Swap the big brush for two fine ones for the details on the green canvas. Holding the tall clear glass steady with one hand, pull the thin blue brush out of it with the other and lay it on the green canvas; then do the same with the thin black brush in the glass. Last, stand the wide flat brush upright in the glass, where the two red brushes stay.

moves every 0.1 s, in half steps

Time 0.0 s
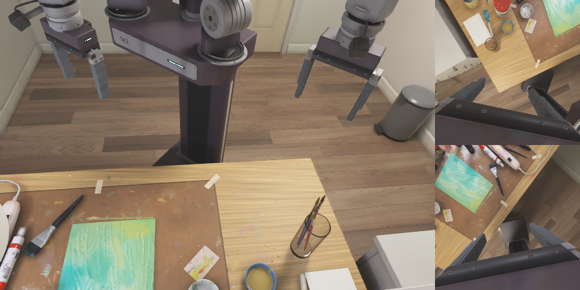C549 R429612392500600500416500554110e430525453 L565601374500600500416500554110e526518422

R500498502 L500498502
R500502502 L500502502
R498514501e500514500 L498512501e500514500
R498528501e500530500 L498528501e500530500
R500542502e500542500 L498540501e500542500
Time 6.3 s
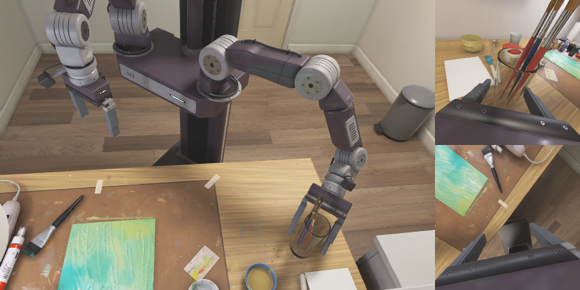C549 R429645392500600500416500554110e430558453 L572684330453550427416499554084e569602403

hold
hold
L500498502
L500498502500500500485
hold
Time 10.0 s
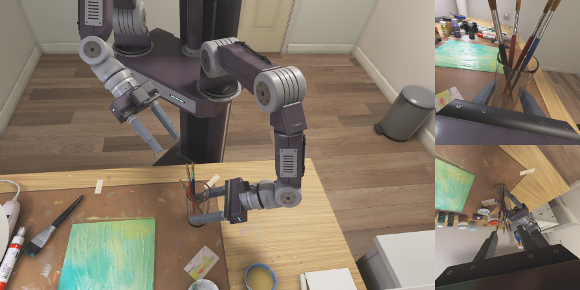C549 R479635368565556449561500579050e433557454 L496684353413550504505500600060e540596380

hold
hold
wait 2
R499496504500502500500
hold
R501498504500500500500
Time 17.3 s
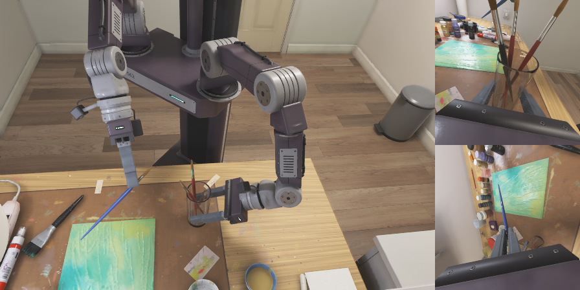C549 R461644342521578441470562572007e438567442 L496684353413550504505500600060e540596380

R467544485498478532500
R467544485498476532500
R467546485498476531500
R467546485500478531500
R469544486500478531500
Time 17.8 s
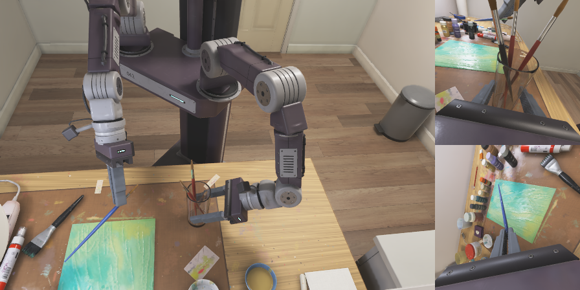C549 R452657338510583444438549562007e438575435 L496684353413550504505500600060e540596380

R469544486500476531500
R467544485500476531500
R467544483502476532500
R467544483502476532500
R467546485503476530500
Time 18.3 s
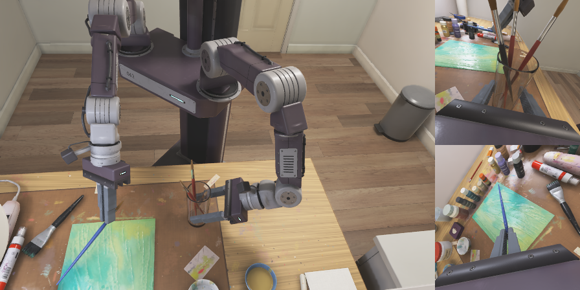C549 R444669333498585447415526545007e438587428 L496684353413550504505500600060e540596380

R469546486503476530500
R469548486503476530500
R469562486503478530500
R472572487504482526500
R484570492502488517500
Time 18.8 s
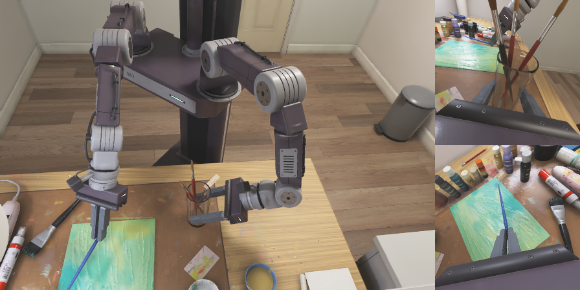C549 R436684329488585449404503529007e439603423 L496684353413550504505500600060e540596380

R492558498500494508500
R498542501
R500528502498498500516
R499514504
hold
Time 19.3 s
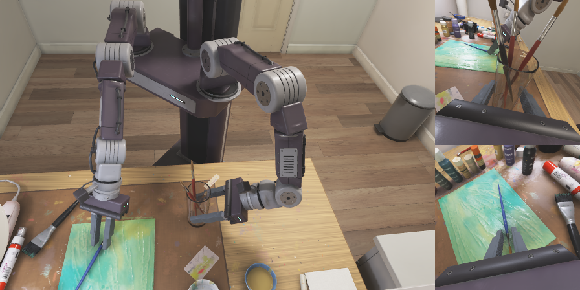C549 R435695328486585449403500526023e439612422 L496684353413550504505500600060e540596380

hold
R500498502
hold
hold
hold
R499478504500502500500
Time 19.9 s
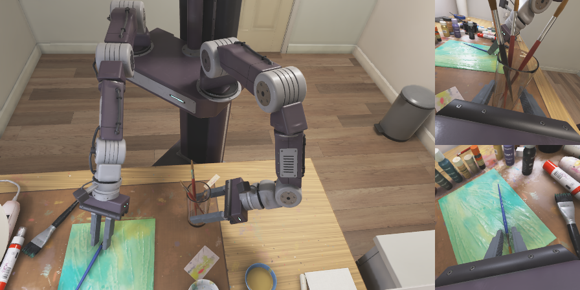C549 R435695328487585449403500526023e438612422 L496684353413550504505500600060e540596380

R503456505500504498500
R510436509500510492500
R517426513498518485500
R523438516497526479500
R528458520498528475500
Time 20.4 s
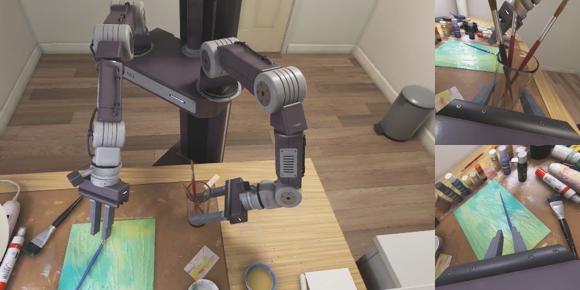C549 R439680330489585449408510538023e439599424 L496684353413549504505500600060e540596380

R528468520500530475500
R529468518500530475500
R529470518498530475500
R526470519498530475500
R528470520500530475500
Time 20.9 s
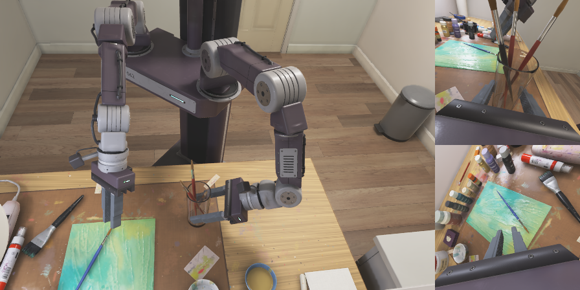C549 R446672334495587450427530561023e441590427 L496684353413549504505500600060e540596380

R528468520501530473500
R528468520503530474500
R529468518502528476506
R529468518502528476500
R528468520503530474510
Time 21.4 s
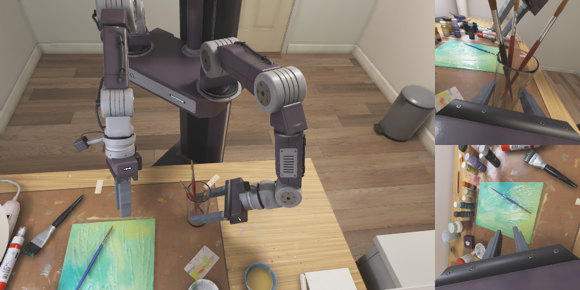C549 R453665338501588452451542577028e442583431 L496684353413549504505500600060e540596380

R528468520503530474500
R529468518502528476505
R528470520504528476500
R528468520505530474505
R528468520506530475500
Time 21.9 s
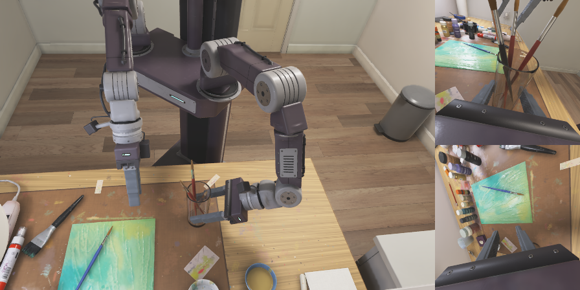C549 R462656343509588453489548587043e443577435 L496684353413549504505500600060e540596380

R530468518506528475500
R530468518506528475500
R530468520506528475500
R528468520506528475500
R528468520508530475500
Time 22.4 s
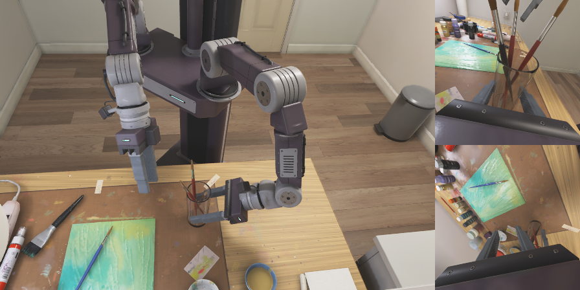C549 R470648347517588455523541588043e444572438 L496684353413549504505500600060e540596380

R528466520510530476500
R530466520510528476500
R530468520509526473500
R530468520511528474500
R530468520512528476500
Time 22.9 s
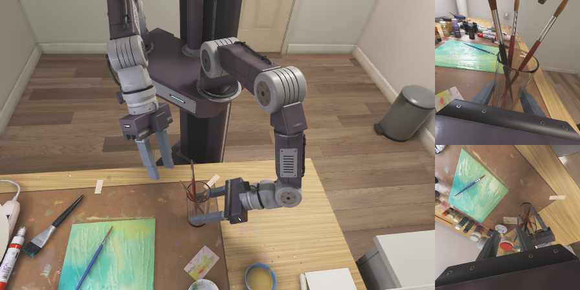C549 R477641351525587457551526582043e445569442 L496684353413549504505500600060e540596380

R530466518512528476500
R529466518513526474500
R528466520511526474500
R528466520510526476500
R528468520512526478500
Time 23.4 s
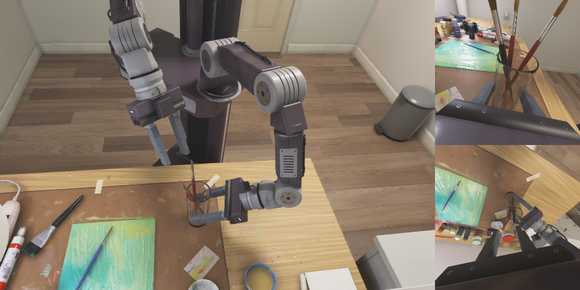C549 R485632356534585459574503567043e445565445 L496684353413550504505500600060e540596380

R523476514511520482500
R514484510507512487500
R506492508503506495500
R501496504500502498500
hold
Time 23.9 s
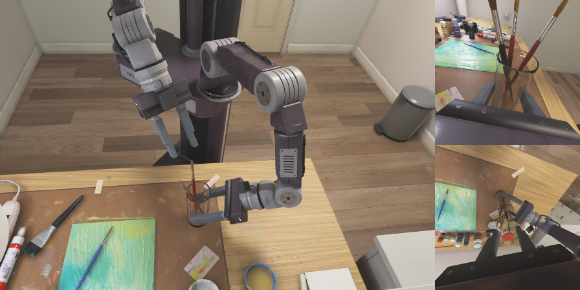C549 R490628358538584460582490557043e445564446 L496684353413550504505500600060e540596380

hold
hold
hold
R504506501500502500471
R509516498498504501500
R517532492498504501500
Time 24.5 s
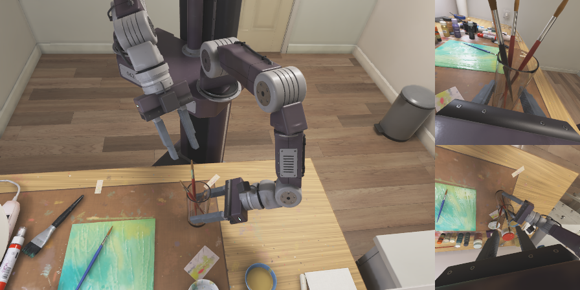C549 R491629358537583459583490556034e446565446 L496684353413550504505500600060e540596380

R520542485
R521546481500502500500
R520546480
R518542480
R518542480
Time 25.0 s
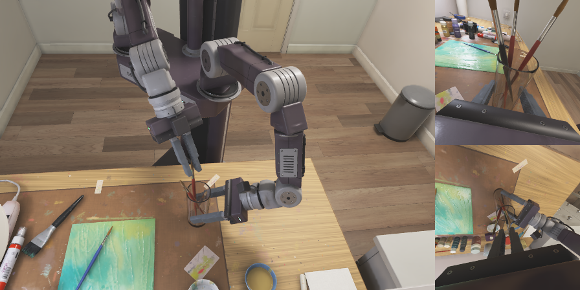C549 R496640353536584459583490554014e450573439 L496684353413550504505500600060e540596380

R519542482
R519542482
R517540482
R515536483
R511526488
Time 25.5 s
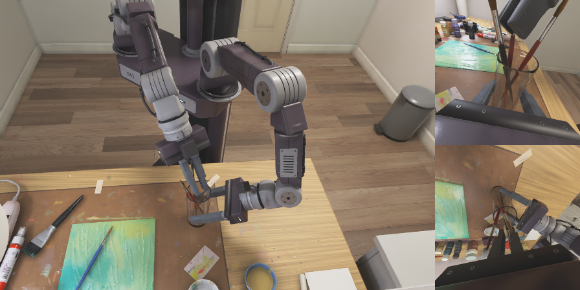C549 R501653347536584459583490554014e454584433 L496684353413550504505500600060e540596380

R508516494
hold
hold
R500498502
R500498502498500500487
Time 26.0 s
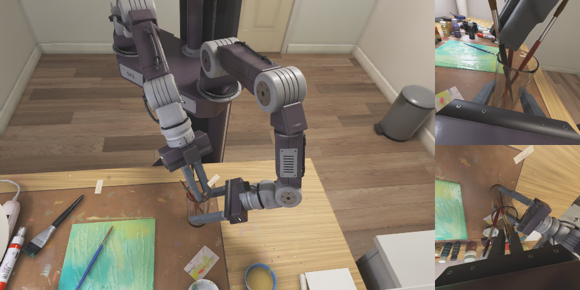C549 R502655345536584459583490554014e455587432 L496684353413550504505500600060e540596380

hold
hold
hold
R499496504
R500486502498500500500
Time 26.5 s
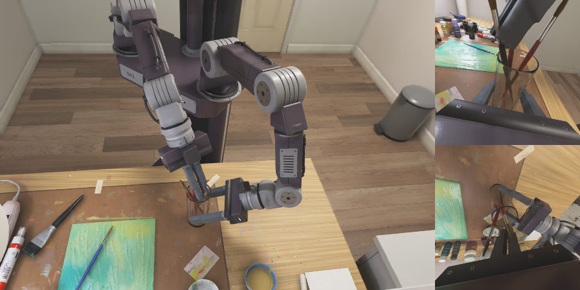C549 R502655345537583458583491555006e455586432 L496684353413550504505500600060e540596380

R500470502494500499500
R500446502488500497500
R500424502484500496500
R498404508481500493500
R497392514479500493500
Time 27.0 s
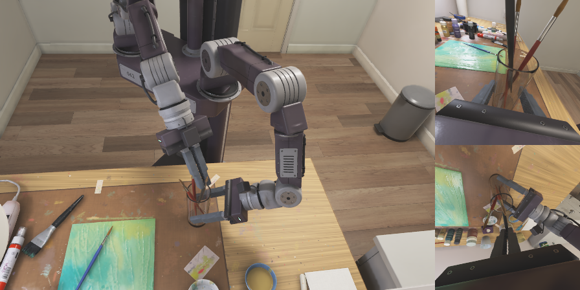C549 R502640345539577449583494555006e453575439 L496684353413549504505500600060e540596380

R492388523477500492500
R491390529477500492500
R487392534481500493500
R487394534483500496500
R492394523
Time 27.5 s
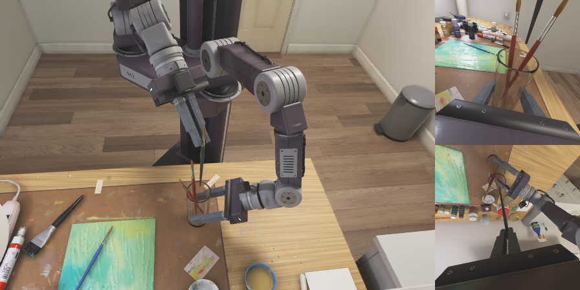C549 R500611352544563436583500556006e447558455 L496684353413550504505500600060e540596380

R495400511496500499500
R497420503
R498446501
R500472502
R500490502
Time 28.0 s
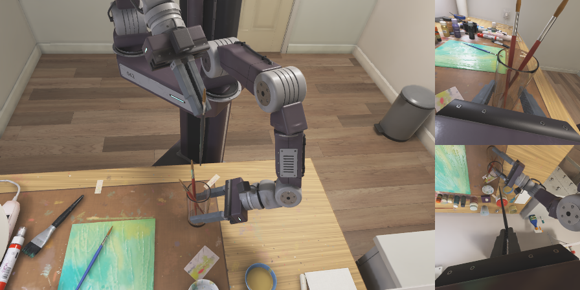C549 R499593353544562435583500556006e446556457 L496684353413550504505500600060e540596380

hold
hold
hold
R494502500497496503500
R490506498495492511500
R483514494493488519500
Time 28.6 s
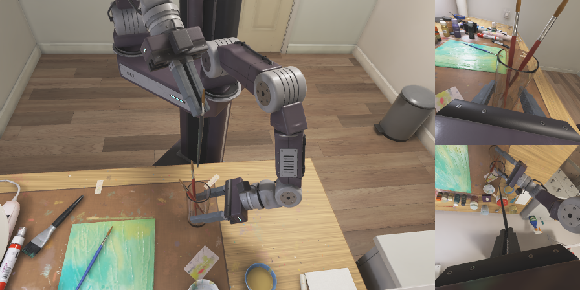C549 R498593353543562435581504558006e446557457 L496684353413550504505500600060e540596380

R478520490491484527500
R474522489490482531500
R474522489490482531500
R472524489488482530500
R472524489488480530500
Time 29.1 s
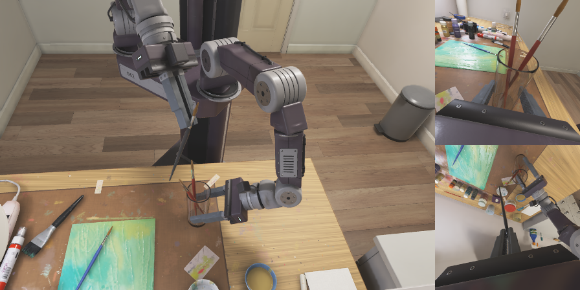C549 R492600349537567435566530569006e446559454 L496684353413549504505500600060e540596380

R474524489490480532500
R474526489490480532500
R474528489490482531500
R471528491492482531500
R471530491492480531500
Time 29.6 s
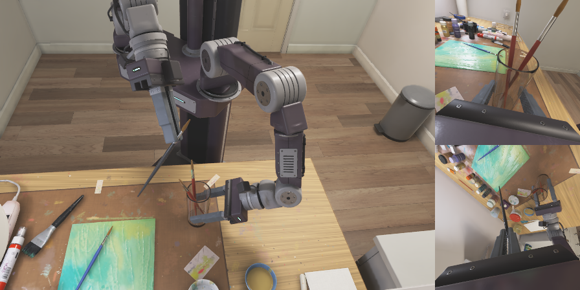C549 R485607346528571435541552575006e446561451 L496684353413550504505500600060e540596380

R472532489492478531500
R474534489494480531500
R474534489494480531500
R474536489495478530500
R474540489495478530500
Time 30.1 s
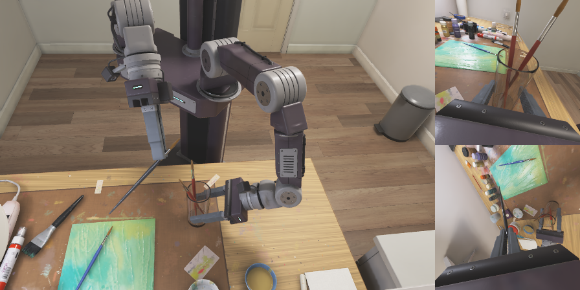C549 R478617342521574436509564577006e446564447 L496684353413550504505500600060e540596380

R474542489496478532500
R471542491496478532500
R471542491496478530500
R473544491496478530500
R474548489498478531500
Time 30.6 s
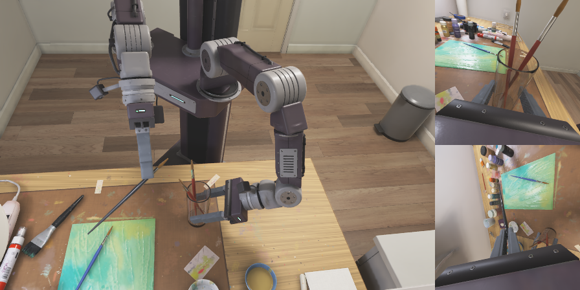C549 R471629338512577437474564573006e446568443 L496684353413550504505500600060e540596380

R474550489498478531500
R474550489499478529500
R473552491501478529500
R474554489501476529500
R472554489501476529500
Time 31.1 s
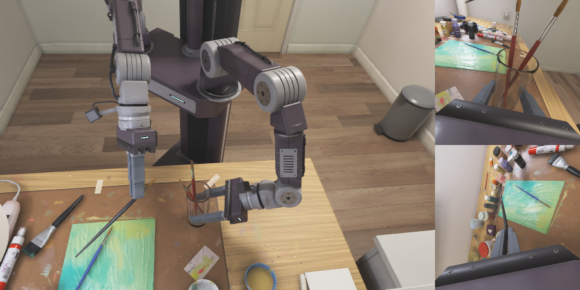C549 R465643335504579439443552564006e446575437 L496684353413550504505500600060e540596380

R472556489500476531500
R473558491503476530500
R475560492503476530500
R474562489503476530500
R474562489503476530500
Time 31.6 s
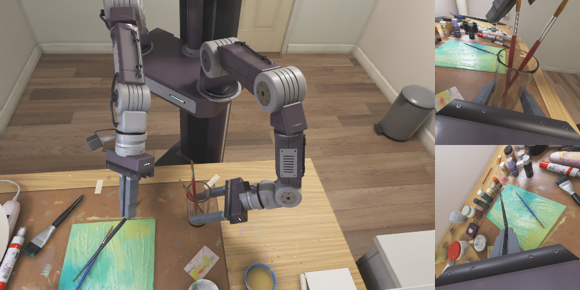C549 R458658332496581441421534551006e446585431 L496684353413550504505500600060e540596380

R474564489503478528500
R474568489505478528500
R473572491505476528500
R477580492504478526500
R481584493503482521500
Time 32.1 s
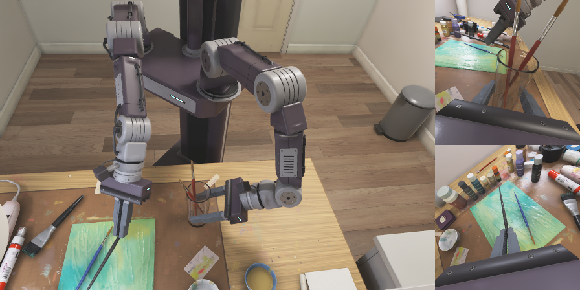C549 R451680328487581443405506531006e447601425 L496684353413550504505500600060e540596380

R489574495501490513500
R494558499499496506500
R498540501
R499526504500498500516
R499512504
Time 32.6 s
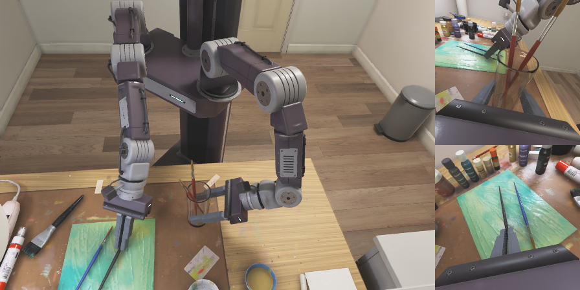C549 R449694327485581443403500526006e447613423 L496684353413550504505500600060e540596380

hold
hold
hold
hold
hold
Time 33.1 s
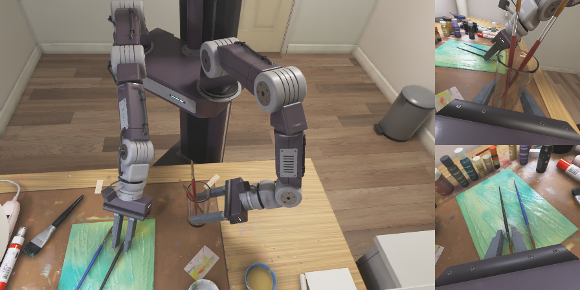C549 R449695327485581443403500525022e447614423 L496684353413550504505500600060e540596380

R500484502
R497466503
R483446510502502499500
R462436519507506498504
R437452529512508495500
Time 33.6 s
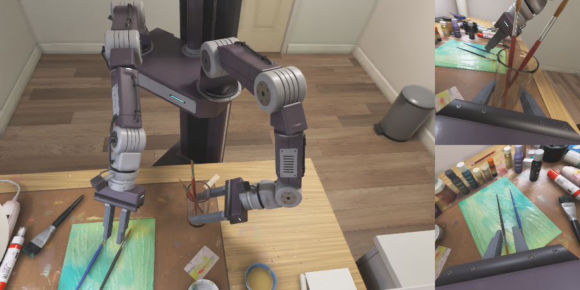C549 R444684329485583446404501528026e445604424 L496684353413550504505500600060e540596380

R416478536516510494507
R407496540518510494500
R405502542518512494507
R407504542518512492500
R407506542518512492500
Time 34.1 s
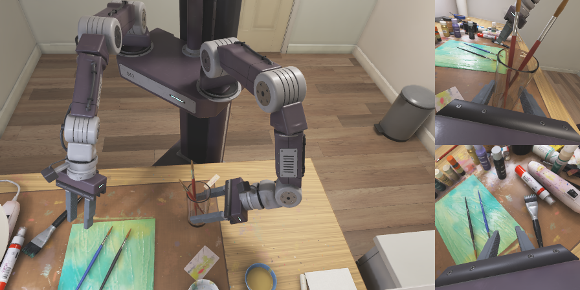C549 R420684339486591461407502537040e431596424 L496684353413550504505500600060e540596380

R409506541518510494500
R416506538516510496500
R434504531514508495500
R455502522509506496500
R479500511
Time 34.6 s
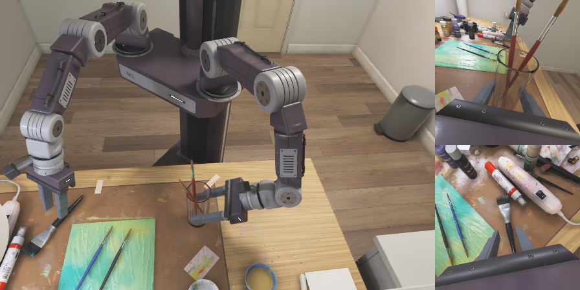C549 R402685346488596473410501544040e420599424 L496684353413550504505500600060e540596380

hold
hold
hold
R499498504
R499506504500500502489
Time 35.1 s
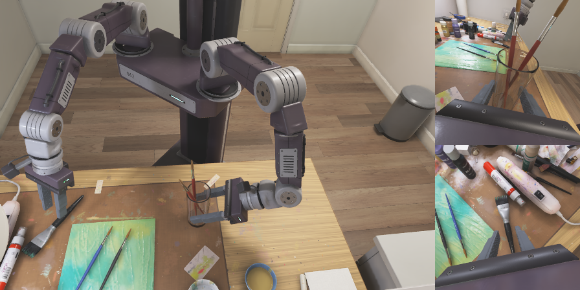C549 R402685346488596473410501544040e420599424 L496684353413550504505500600060e540596380

R500522502
R500538500502498500500
R500546502
R499542504
R500528502
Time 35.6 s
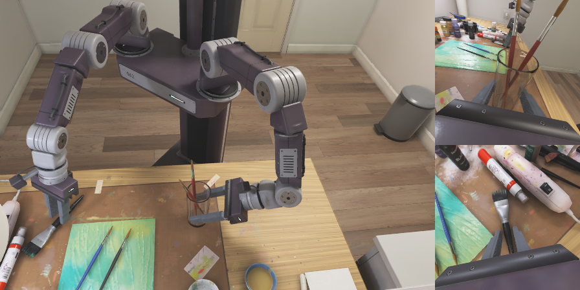C549 R402695346488596474410500543029e420607423 L496684353413550504505500600060e540596381

R500514502
hold
hold
hold
R500498502500500502480
hold
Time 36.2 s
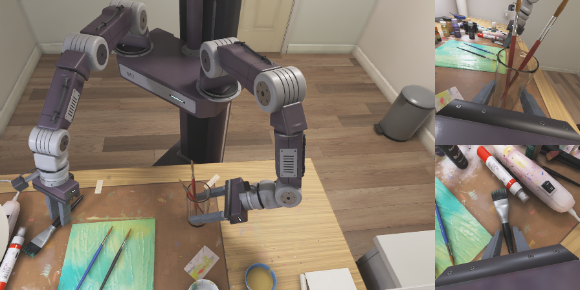C549 R402697346487596474410499543029e420608423 L496684353413550504505500600060e540596380

hold
hold
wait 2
R499492504
R500480506
R512474519
